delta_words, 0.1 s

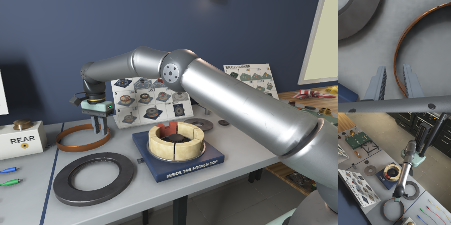R -265 314 641, 0 100 0, -94 0 35, 26. Base. Camera 1236, 0 34 94, 100 -1 0

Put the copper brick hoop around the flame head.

R right 5 down 33 away 10 tipaway 0 B500500500
